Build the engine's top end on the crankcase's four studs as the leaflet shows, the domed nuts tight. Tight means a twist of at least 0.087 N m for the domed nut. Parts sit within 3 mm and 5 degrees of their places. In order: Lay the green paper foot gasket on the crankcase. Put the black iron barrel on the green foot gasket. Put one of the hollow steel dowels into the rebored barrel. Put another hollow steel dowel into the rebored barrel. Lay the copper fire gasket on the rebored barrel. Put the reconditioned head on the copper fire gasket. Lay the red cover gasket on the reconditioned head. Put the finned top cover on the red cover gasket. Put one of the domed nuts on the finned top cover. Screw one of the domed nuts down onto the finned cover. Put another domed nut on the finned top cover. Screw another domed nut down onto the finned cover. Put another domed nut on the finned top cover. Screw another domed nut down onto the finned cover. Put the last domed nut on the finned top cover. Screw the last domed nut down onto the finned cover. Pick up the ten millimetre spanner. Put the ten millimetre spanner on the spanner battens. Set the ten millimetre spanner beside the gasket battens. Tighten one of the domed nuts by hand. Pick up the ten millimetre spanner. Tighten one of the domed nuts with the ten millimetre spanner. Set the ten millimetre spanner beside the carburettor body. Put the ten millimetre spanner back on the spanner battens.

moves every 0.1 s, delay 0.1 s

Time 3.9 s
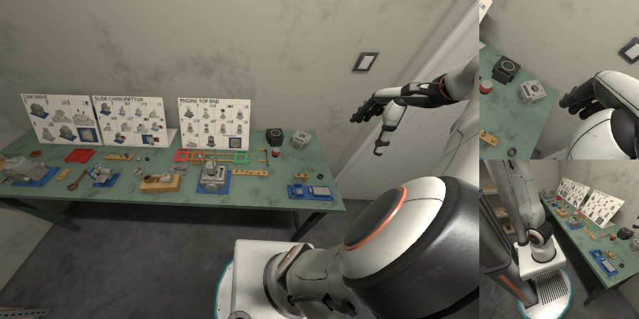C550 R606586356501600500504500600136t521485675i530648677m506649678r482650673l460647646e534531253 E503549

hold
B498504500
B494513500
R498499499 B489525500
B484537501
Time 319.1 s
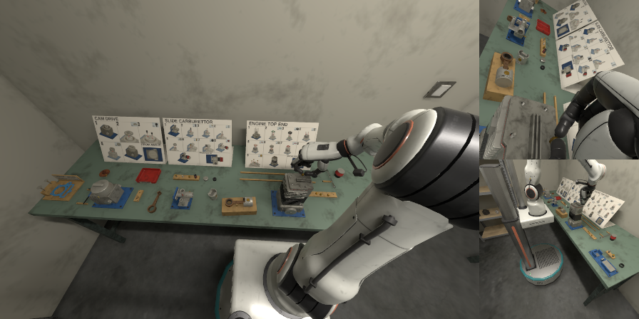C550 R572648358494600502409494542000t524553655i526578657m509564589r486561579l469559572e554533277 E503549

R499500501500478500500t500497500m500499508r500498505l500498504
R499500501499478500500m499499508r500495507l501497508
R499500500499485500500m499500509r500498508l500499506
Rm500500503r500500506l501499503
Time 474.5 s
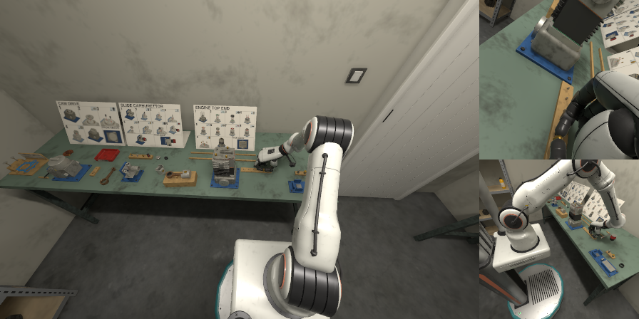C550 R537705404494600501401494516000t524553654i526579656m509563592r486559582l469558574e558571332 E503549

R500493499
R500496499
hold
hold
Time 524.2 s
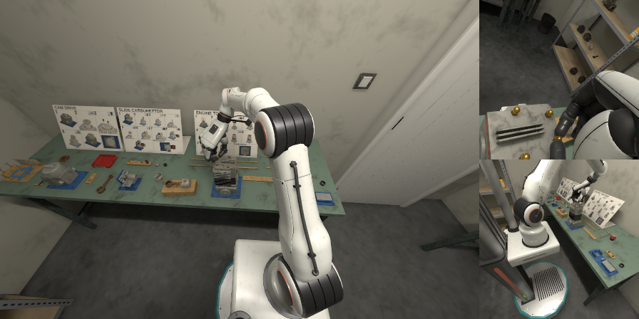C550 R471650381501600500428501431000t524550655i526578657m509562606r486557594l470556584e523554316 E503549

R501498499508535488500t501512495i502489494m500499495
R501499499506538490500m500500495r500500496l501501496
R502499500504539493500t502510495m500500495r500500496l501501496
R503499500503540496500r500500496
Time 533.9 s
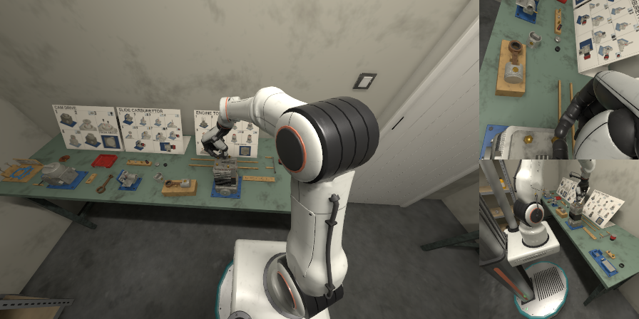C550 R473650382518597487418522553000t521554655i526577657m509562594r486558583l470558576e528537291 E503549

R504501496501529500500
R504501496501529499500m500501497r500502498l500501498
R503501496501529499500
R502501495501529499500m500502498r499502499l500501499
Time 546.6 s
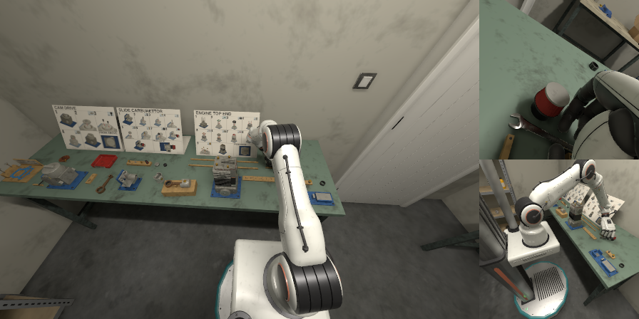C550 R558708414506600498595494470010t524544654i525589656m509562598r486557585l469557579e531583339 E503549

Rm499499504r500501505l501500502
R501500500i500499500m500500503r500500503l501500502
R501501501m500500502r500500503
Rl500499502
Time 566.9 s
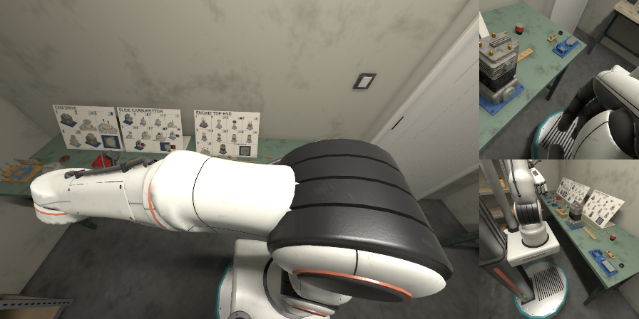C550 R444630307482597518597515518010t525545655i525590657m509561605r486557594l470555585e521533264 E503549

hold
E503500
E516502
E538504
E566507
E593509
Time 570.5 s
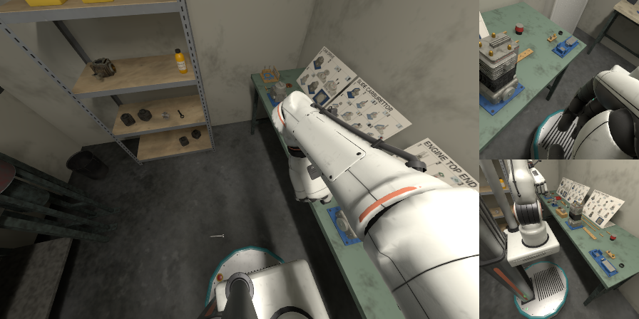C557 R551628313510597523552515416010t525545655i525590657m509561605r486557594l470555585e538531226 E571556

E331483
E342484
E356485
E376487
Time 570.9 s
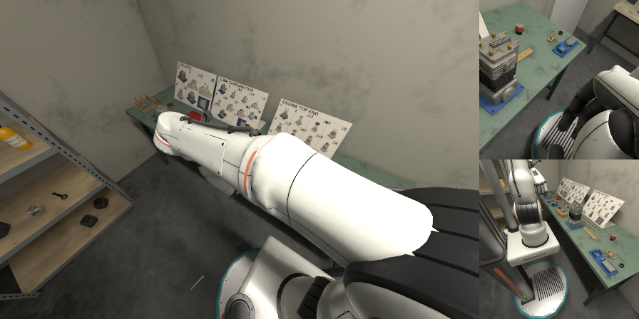C553 R485629325492597524595515472010t525545655i525590657m509561605r486557594l470555585e533532252 E530552

E401490
E429493
E458496
hold
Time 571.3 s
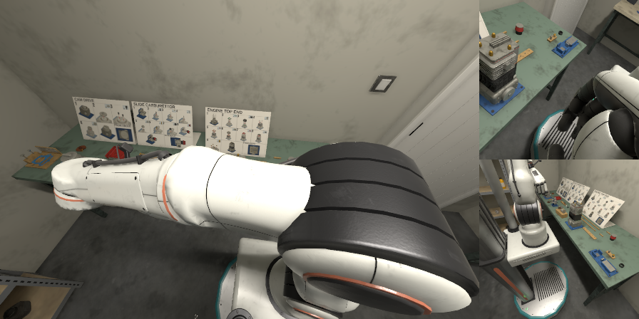C550 R448630310483597519598515513010t525545655i525590657m509561605r486557594l470555585e522533263 E506550

hold
hold
hold
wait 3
B500500503
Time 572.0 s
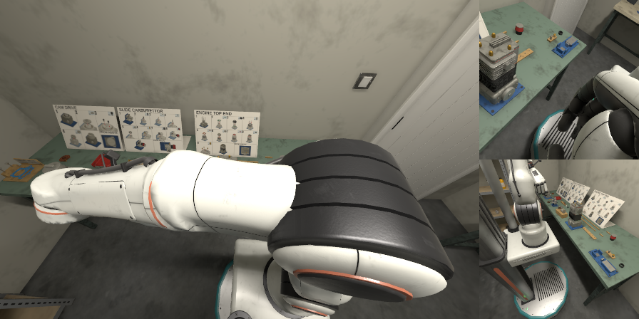C550 R445630307482597518597515518010t525545655i525590657m509561605r486557594l470555585e521533264 E503549

B499499509
B498498516
B497497523
B496496530
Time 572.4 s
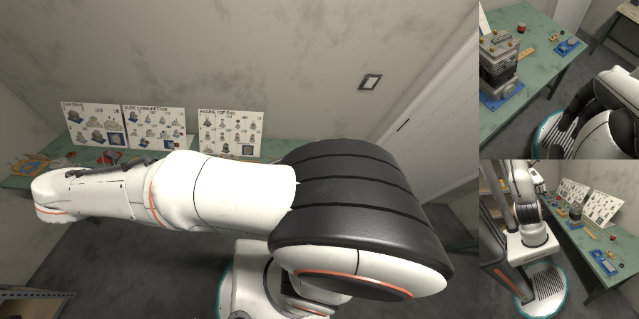C550 R445630307482597518597515518010t525545655i525590657m509561605r486557594l470555585e521533264 E503549

B495495536
B495494542
B494493549
B493492554
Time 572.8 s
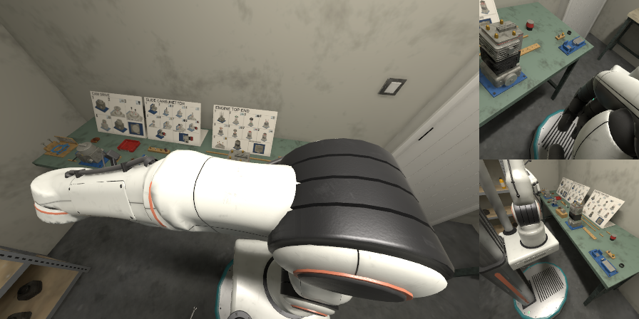C550 R445630307482597518597515518010t525545655i525590657m509561605r486557594l470555585e521533265 E503549

B492492560
B492491564
B492490569
B492490574
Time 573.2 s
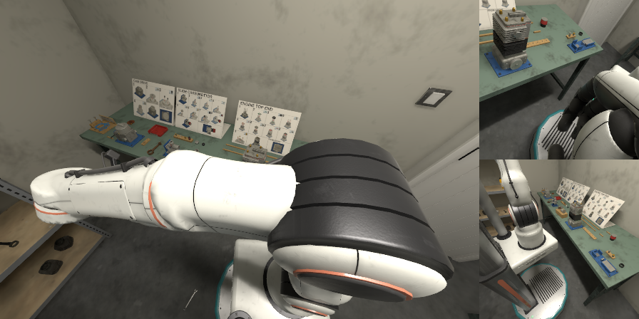C550 R445630307482597518597515518010t525545655i525590657m509561605r486557594l470555585e521533265 E503549

B491489577
B490489579
B490488582
B490488582
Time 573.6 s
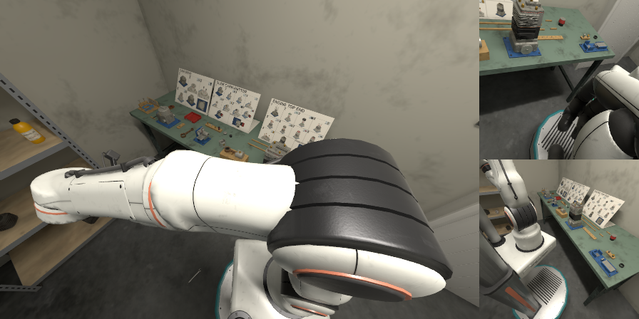C550 R445630307482597518597515518010t525545655i525590657m509561605r486557594l470555585e521533265 E503549

B490488584
B490488585
B490488585
B490488583
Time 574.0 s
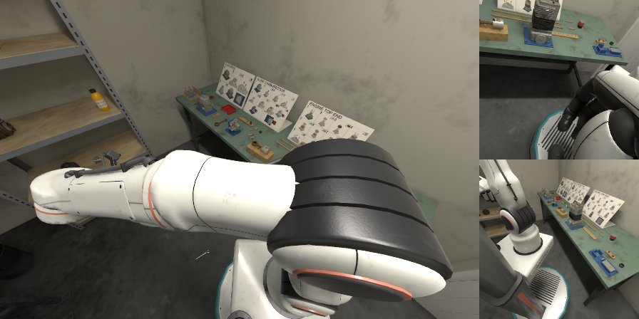C550 R445630307482597518597515518010t525545655i525590657m509561605r486557594l470555585e521533265 E503549

B490488583
B491489581
B491489579
B491489576
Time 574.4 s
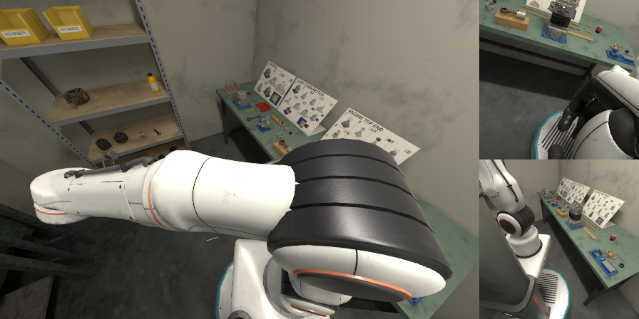C550 R445630307482597518597515518010t525545655i525590657m509561605r486557594l470555585e521533265 E503549

B491490573
B492491568
B493491563
B493492558
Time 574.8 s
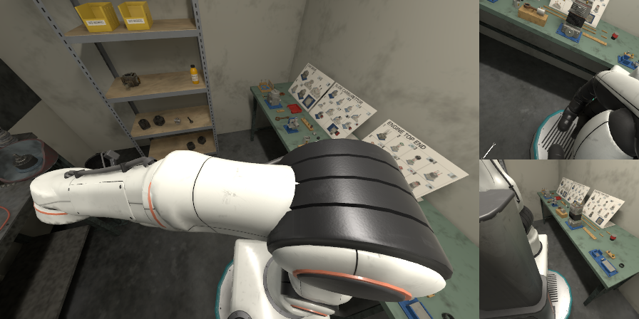C550 R445630307482597518597515518010t525545655i525590657m509561605r486557594l470555585e521533265 E503549

B493493553
B494494548
B495494541
B496495534
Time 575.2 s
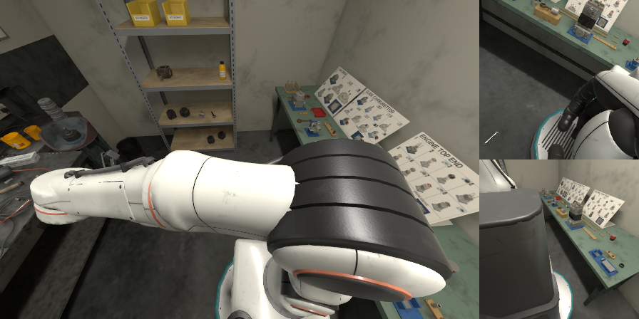C550 R445630307482597518597515518010t525545655i525590657m509561605r486557594l470555585e521533265 E503549

B496496528
B497497522
B498498514
B499499507
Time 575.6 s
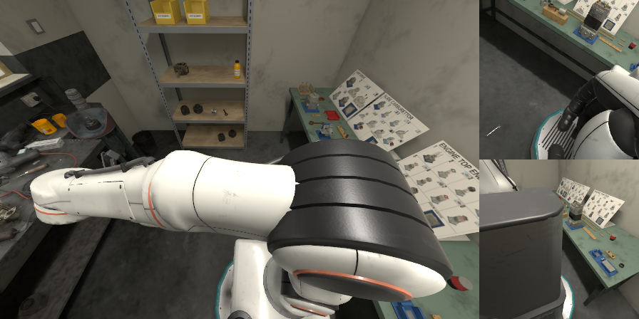C550 R445630307482597518597515518010t525545655i525590657m509561605r486557594l470555585e521533264 E503549

hold
hold
hold
R501500500
R501503500e499503500
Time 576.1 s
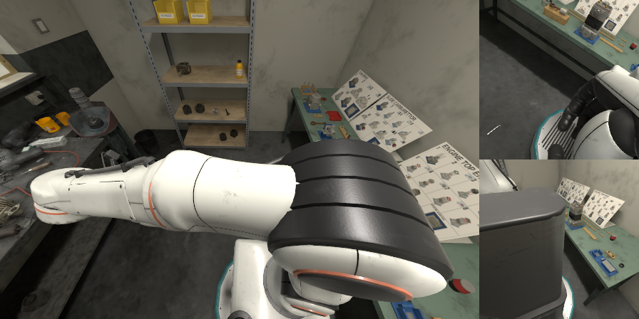C550 R445630307482597518597515518010t525545655i525590657m509561605r486557594l470555585e521533264 E503549

R501506500e499507500
R502510500e500511500
R501512500e500514500
R501515500e499517500
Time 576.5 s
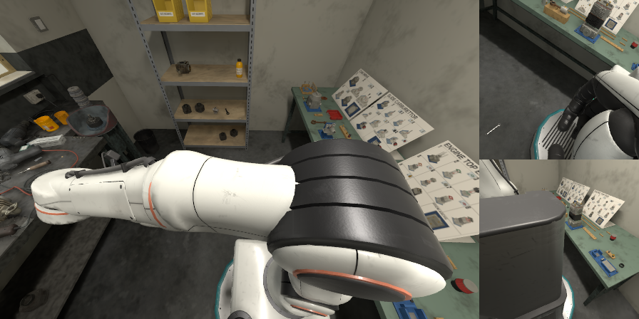C550 R445630307482597518597515518010t525545655i525590657m509561605r486557594l470555585e521532264 E503549

R501518500e499519500
R501521500e499520500
R501524500e498521500
R501525500e498521500
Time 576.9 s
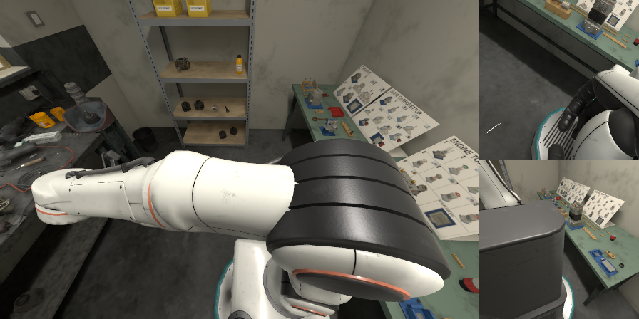C550 R444631307482597518597515518010t525545655i525590657m509561605r486557594l470555585e520532264 E503549

R502523500e499521500
R502519500e500520500
R501518500e500520500
R501519501e499521500
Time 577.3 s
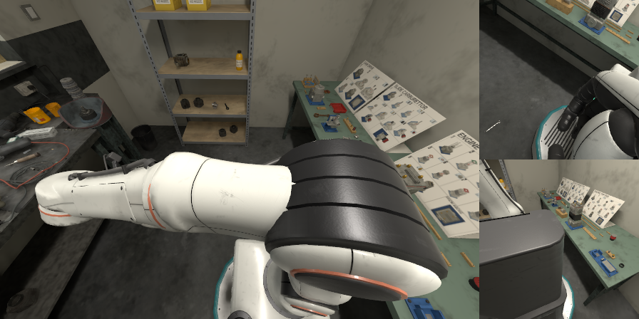C550 R445632307482597518597515518010t525545655i525590657m509561605r486557594l470555585e520532264 E503549

R501520501e499521500
R501521500e499521500
R501519500e499520500
R501518500e500520500
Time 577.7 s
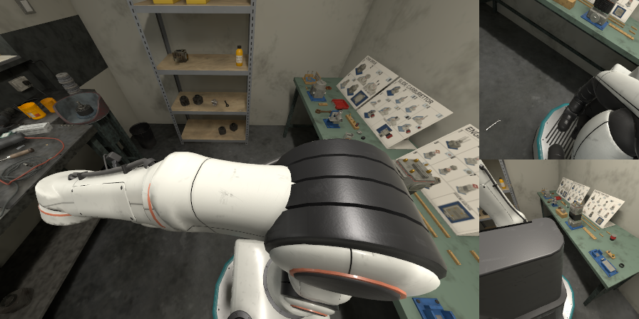C550 R445632307482597518597515518010t525545655i525590657m509561605r486557594l470555585e520532264 E503549

R501519500e499521500
R501520500e499521500
R501520500e499521500
R501521500e499521500
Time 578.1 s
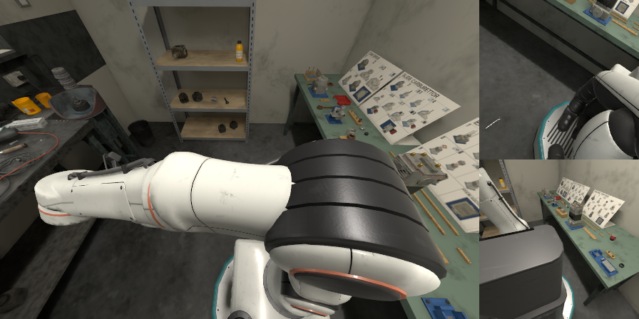C550 R445632307482597518597515518010t525545655i525590657m509561605r486557594l470555585e520532264 E503549

R501520500e499521500
R501519500e500521500
R501521500e499521500
R501521500e499521500
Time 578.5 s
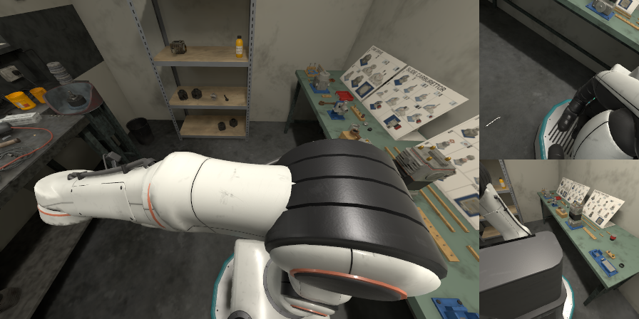C550 R444632307482597518597515518010t525545655i525590657m509561605r486557594l470555585e520532264 E503549

R501520500e499521500
R501519500e500521500
R501519500e500521500
R501520500e499521500
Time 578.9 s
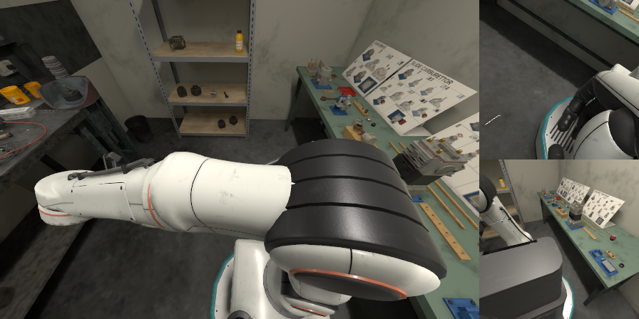C550 R445632307482597518597515518010t525545655i525590657m509561605r486557594l470555585e520532264 E503549

R501520500e499521500
R501521500e499521500
R501520500e499521500
R501520500e499521500
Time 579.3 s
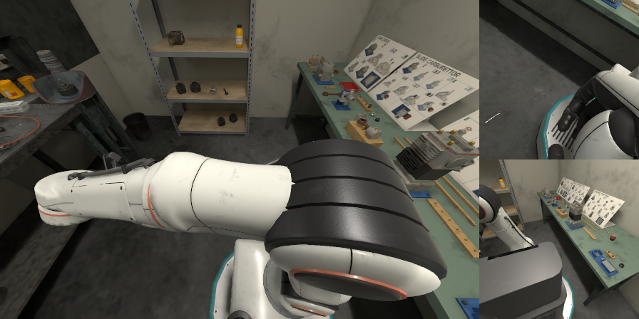C550 R445632307482597518597515518010t525545655i525590657m509561605r486557594l470555585e520532264 E503549

R501520500e499521500
R501520500e499521500
R501520500e499521500
R501519501e500521500
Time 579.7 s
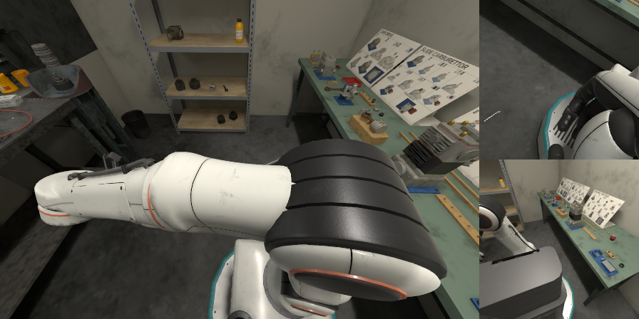C550 R445632307482597518597515518010t525545655i525590657m509561605r486557594l470555585e520532264 E503549

R501519501e499521500
R501520500e499521500
R501521500e499521500
R501521500e499521500
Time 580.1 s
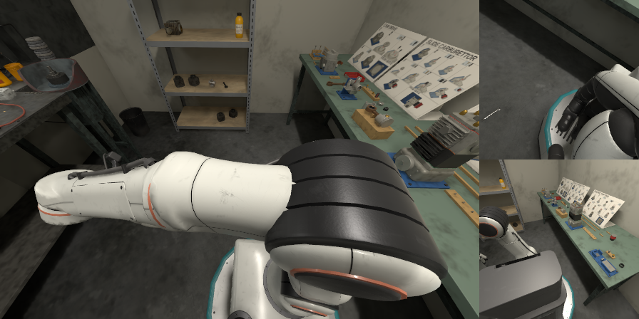C550 R445632307482597518597515518010t525545655i525590657m509561605r486557594l470555585e520532264 E503549

R501519500e499521500
R501519500e499521500
R500518500e500521500
R500516500e500521500
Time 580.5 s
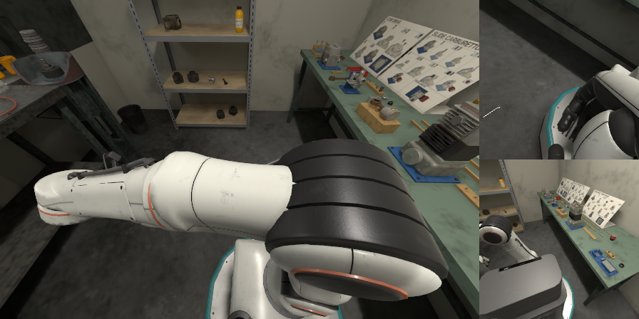C550 R445632307482597518597515518010t525545655i525590657m509561605r486557594l470555585e520532264 E503549

R501513500e501519500
R501510500e500513500
R501507500e499507500
Re499503500
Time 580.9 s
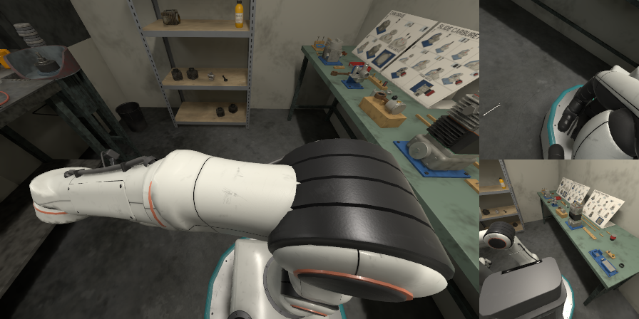C550 R444630307482597518597515518010t525545655i525590657m509561605r486557594l470555585e521533264 E503549

hold
hold
R501502501
R504510507500498499500
R507519514500495499500
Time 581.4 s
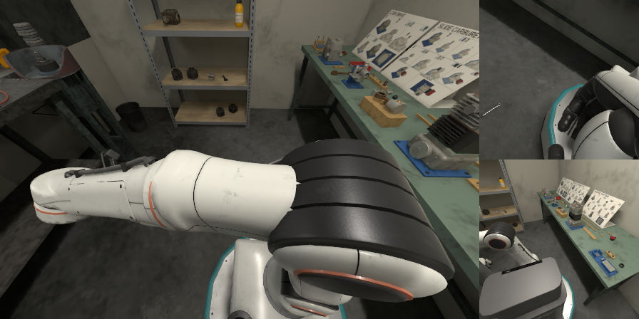C550 R445630308482597518597515518010t525545655i525590657m509561605r486557594l470555585e520533264 E503549

R510530522500492498500
R513537528500490497500
R515542531500489497500
R516543531500488497500
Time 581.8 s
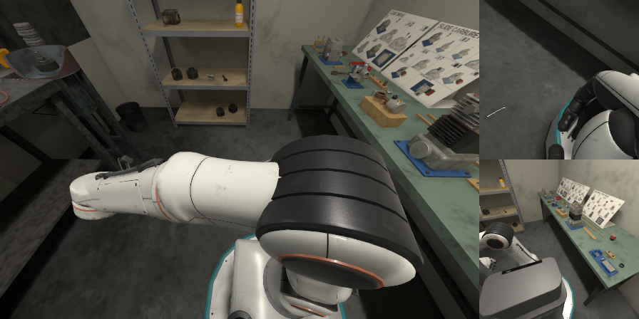C550 R448643316484597516595511528010t525545655i525590657m509561605r486557594l470555585e518534266 E503549

R516543531500488497500
R515542532500488497500
R515543532500488497500
R515543531501488498500
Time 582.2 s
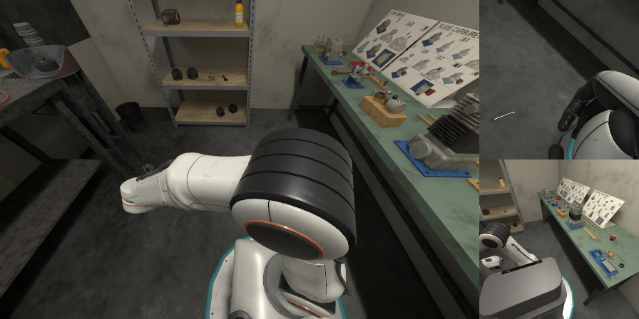C550 R454662330486598512589507545010t525545655i525590657m509561605r486557594l470555585e513536271 E503549

R515543531501489498500
R515543531501489497500
R514544530501489497500
R514544529501489497500
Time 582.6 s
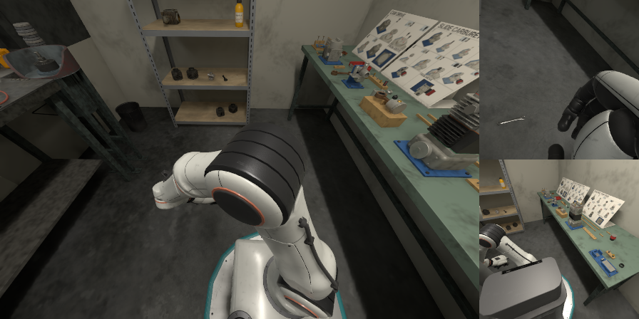C550 R460681344488599509580504559010t525545655i525590657m509561605r486557594l470555585e505541280 E503549

R514545528501490498500
R513545527501490498500
R513546526502491498500
R514547526502491498500
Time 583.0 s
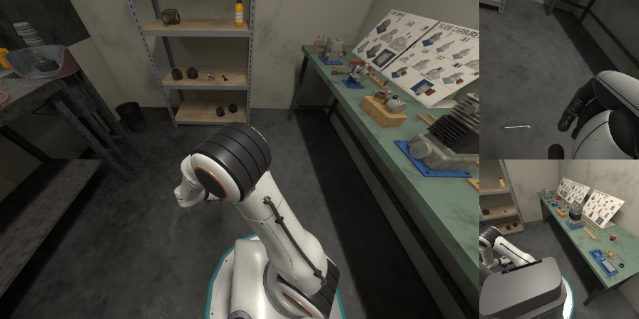C550 R466701356491599507570501571010t525545655i525590657m509561606r486557594l470555585e496550292 E503549

R513548525501491498500
R512548523501492498500
R512549522502492498500
R512549522502492498500
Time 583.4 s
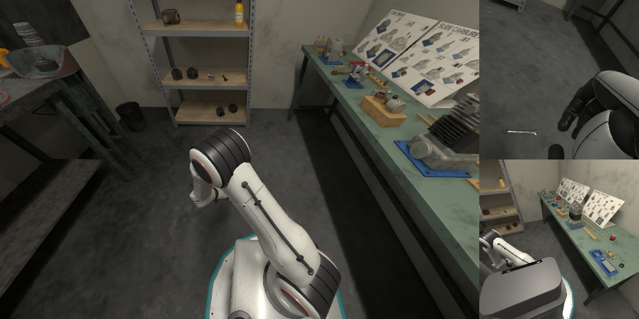C550 R472722367494600505560499580010t525545655i525590657m509561606r486557594l470555585e490564307 E503549

R512550522502493498500
R512550521502493499500
R511549520502493499500
R511550520502493499500
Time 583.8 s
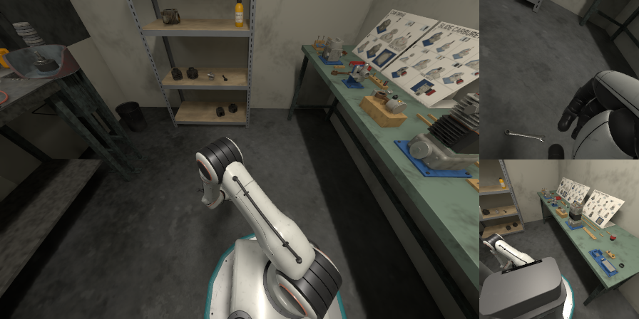C550 R477744376497600505551497586010t525545655i525590657m509561606r486557594l470555585e487583320 E503549

R511550521502493499500
R512550521502493498500
R512549521502493498500
R511549520501493499500
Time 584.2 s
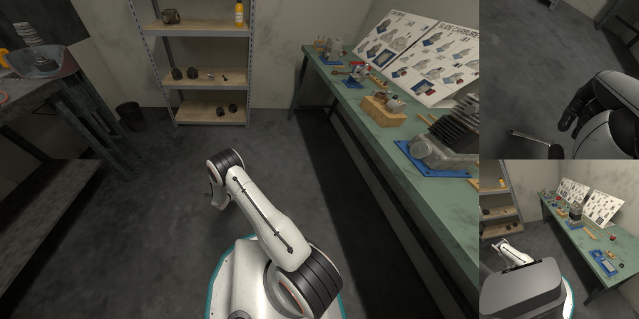C550 R482766385499600505541496591010t525545655i525590657m509561606r486557594l470555585e489604330 E503549

R511548520501494499500
R510545519502494499500
R508536515502495499500
R506524511502496500500
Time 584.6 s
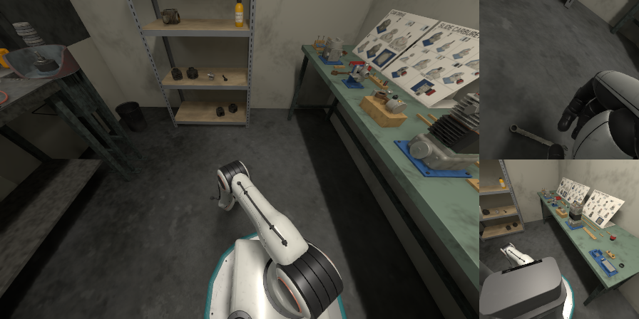C550 R487788394501600504531496595010t525545655i525590657m509561606r486557594l470555585e495626335 E503549

R503511507
hold
R499499501502500500500
R499499500
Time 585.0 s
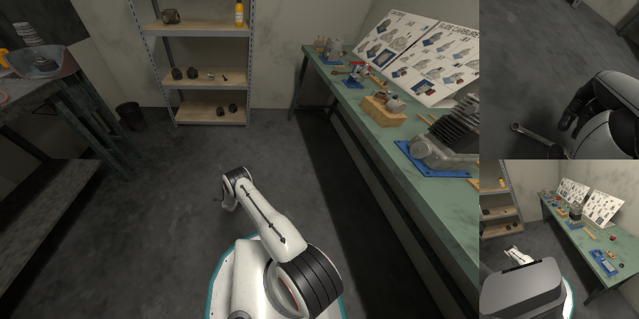C550 R489794397501600505528495596010t525545655i525590657m509561606r486557594l470555585e498633335 E503549

hold
hold
hold
R499499500
hold
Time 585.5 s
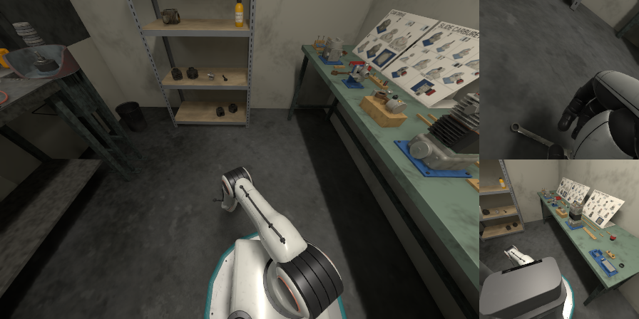C550 R488794397502600506528494596010t525545655i525590657m509561606r486557594l470555585e498633335 E503549

hold
hold
R501504503
R503509506500499500500
R505513508500498500500
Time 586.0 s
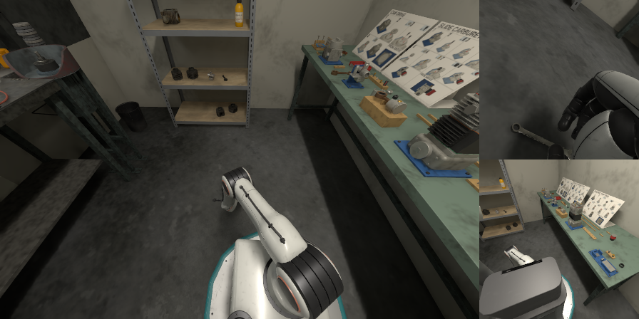C550 R488795397502600506528494596010t525545655i525590657m509561606r486557594l470555585e498635335 E503549

R505513509
R504512508500499500500
R503509507
R502505504501499500500
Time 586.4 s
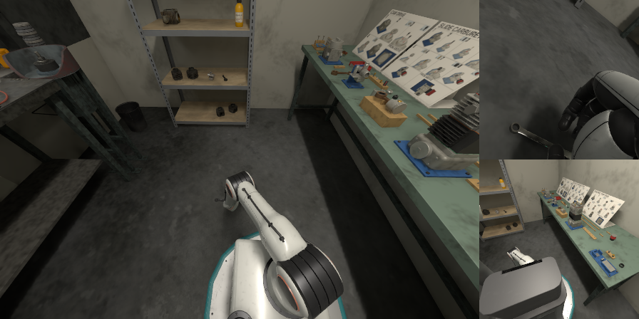C550 R490801401502600505526494596010t525545655i525590657m509561606r486557594l470555585e501641335 E503549

hold
hold
hold
R500504498500501500500
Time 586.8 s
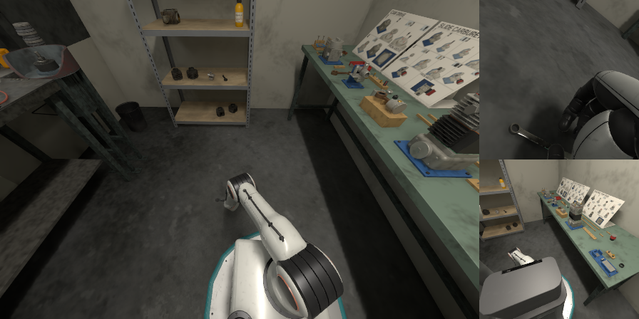C550 R491803402502600506525494597010t525545655i525590657m509561606r486557594l470555585e502643335 E503549

R501508497500502500500
R501509497
R500506499
R500504499
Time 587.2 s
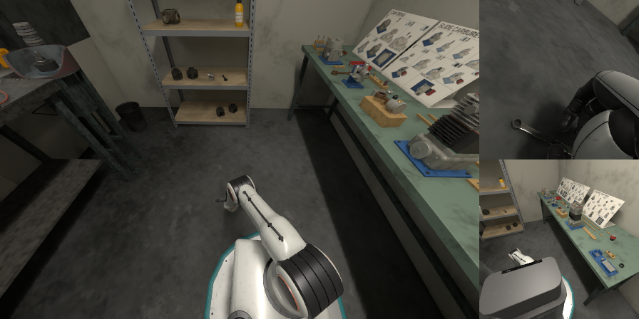C550 R491806401502600506527494596010t525545655i525590657m509561606r486557594l470555585e502646334 E503549

R500504499
hold
hold
hold
